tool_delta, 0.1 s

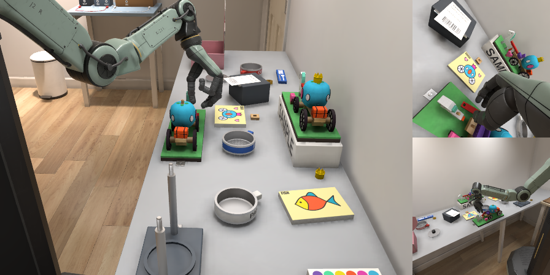R -20 470 1065, -28 91 -31, 96 27 -10, 17, tips 20 38 148, 30 75 150, 8 74 149, -13 48 79. Base. Camera 558, 0 49 87, 100 0 0

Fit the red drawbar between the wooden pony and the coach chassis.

R500500500500500500505t500497501i500502500m500503501r500501501 B500500500
